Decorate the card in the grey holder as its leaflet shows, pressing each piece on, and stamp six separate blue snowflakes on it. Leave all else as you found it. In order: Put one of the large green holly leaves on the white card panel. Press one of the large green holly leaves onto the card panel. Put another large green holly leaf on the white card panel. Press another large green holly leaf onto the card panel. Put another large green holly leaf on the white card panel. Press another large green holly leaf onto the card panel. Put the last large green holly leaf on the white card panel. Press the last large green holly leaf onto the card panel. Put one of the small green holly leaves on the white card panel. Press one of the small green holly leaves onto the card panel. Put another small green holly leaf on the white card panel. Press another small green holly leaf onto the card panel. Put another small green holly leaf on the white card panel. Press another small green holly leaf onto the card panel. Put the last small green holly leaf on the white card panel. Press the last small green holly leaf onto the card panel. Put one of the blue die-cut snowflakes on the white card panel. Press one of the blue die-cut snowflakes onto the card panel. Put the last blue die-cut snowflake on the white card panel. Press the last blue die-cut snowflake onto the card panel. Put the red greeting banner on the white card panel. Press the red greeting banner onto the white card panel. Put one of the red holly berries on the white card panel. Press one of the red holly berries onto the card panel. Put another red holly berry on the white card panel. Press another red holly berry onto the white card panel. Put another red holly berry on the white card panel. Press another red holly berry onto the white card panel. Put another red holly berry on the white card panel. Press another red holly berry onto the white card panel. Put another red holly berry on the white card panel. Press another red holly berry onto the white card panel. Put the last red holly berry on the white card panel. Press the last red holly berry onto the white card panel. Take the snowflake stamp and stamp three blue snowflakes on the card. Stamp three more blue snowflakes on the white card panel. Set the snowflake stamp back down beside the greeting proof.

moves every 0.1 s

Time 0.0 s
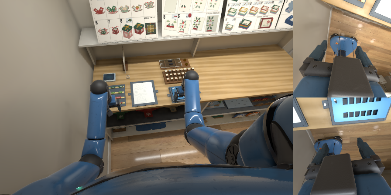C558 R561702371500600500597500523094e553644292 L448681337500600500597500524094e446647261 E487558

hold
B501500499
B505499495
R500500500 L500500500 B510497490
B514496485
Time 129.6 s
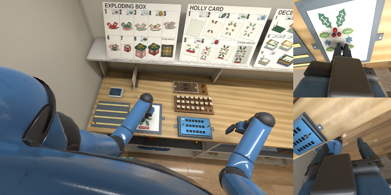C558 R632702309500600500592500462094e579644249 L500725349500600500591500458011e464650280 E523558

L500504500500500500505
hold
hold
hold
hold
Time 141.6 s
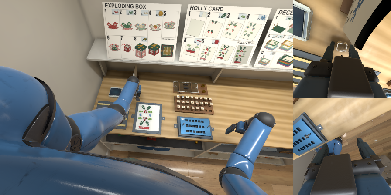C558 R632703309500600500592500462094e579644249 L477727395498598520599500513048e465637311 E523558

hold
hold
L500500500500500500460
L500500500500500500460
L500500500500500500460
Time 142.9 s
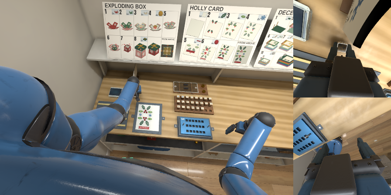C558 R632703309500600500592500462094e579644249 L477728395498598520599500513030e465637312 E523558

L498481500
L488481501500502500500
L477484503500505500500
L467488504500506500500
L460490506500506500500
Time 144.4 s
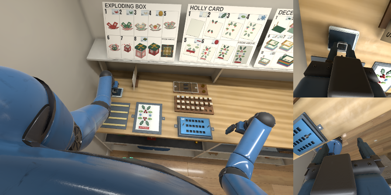C558 R632702309500600500592500462094e579644249 L438720401502598520600500492030e448635314 E523558

hold
L498504501
L497509501501501500500
L498509501
L499507500500500500500
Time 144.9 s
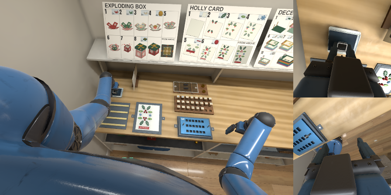C558 R632702309500600500592500462094e580644249 L437723401502598521600500491030e447634316 E523558

L500503499
L500502499
L500494499
L502487497
L510486490
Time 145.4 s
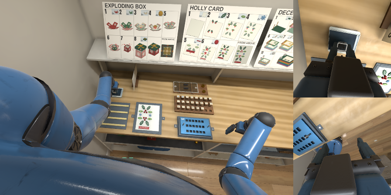C558 R632703308500600500592500462094e580644248 L437721401502598521600500491030e448635314 E523558

L520490481
L530493472
L536493466
L538495463
L539498463
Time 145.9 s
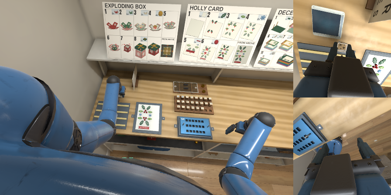C558 R632703309500600500592500462094e579644249 L454716386502598521600500491030e455646294 E523558

L539500464
L538500464
L538501464
L539502464
L539502463
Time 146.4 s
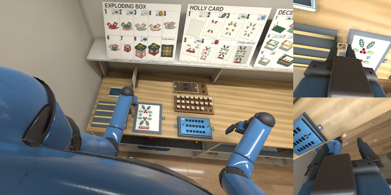C558 R632702309500600500592500462094e579644249 L475716366501598521600500491030e458651275 E523558

L538502464
L538503464
L539504464
L539505464
L538506465
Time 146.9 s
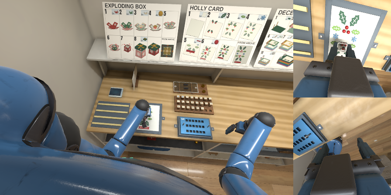C558 R632702309500600500592500462094e579644249 L497718345501598521600501491030e457652264 E523558

L538508464
L537510465
L531510472
L522508480
L511508490
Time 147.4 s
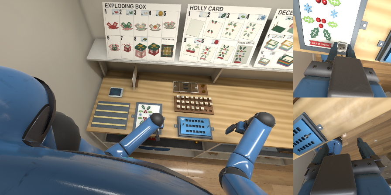C558 R632703309500600500592500462094e579644249 L515723329501598521600500491030e456652263 E523558

L503508497
L500508500
L500507500
hold
L500504500
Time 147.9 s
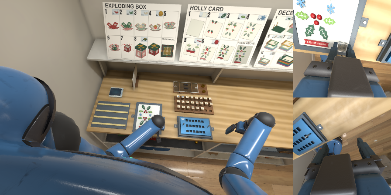C558 R632702309500600500592500462094e580644249 L516726329502598521600500491030e457652264 E523558

hold
hold
L500495500
L498487501
L490486509
L480490519
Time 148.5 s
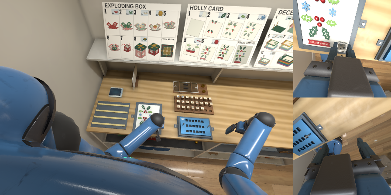C558 R632703309500600500592500462094e579644249 L514722330502598521600500491030e455652263 E523558

L470491528
L465490533
L462492536
L461494537
L462496536
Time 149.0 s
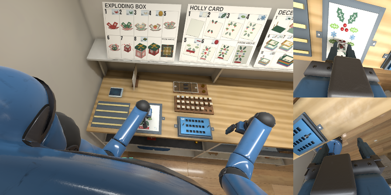C558 R632702309500600500592500462094e579644249 L494718348503598520600499491030e457652265 E523558

L462497536
L462498536
L461498536
L461498537
L462499537
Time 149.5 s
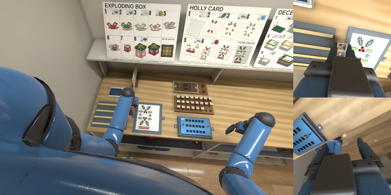C558 R632702309500600500592500462094e579644249 L473717368503598520600499491030e458651278 E523558

L462499537
L462499536
L462501536
L461503536
L461504536
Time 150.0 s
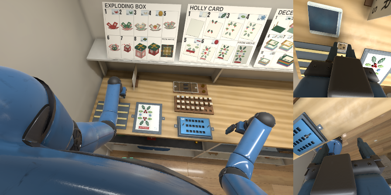C558 R632703309500600500592500462094e579644249 L451717388502598520600500491030e454645298 E523558

L463505535
L471505528
L479504520
L489502509
hold
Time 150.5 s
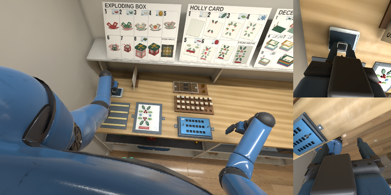C558 R632703308500600500592500462094e580644248 L437720401502598520600500491030e447635315 E523558

L501499500
L501499500
L500500500
L500505500
L500509499
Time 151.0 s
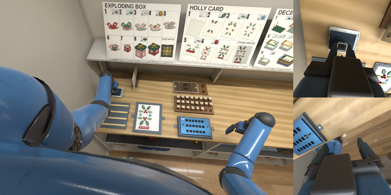C558 R632703309500600500592500462094e579644249 L437721401502598521600500491030e447635315 E523558

L500507499
L500503500500500500510
L500501500500500500507
hold
hold
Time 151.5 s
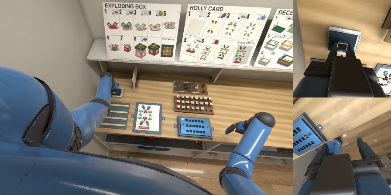C558 R632703309500600500592500462094e579644249 L437723401502598521600500491033e447634317 E523558

hold
hold
L500499499500500500463
hold
hold
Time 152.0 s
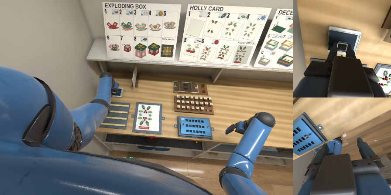C558 R632703309500600500592500462094e579644249 L437723401502598521600500491030e447634316 E523558

L500500500
L500501500
L500502500
L500503500
hold
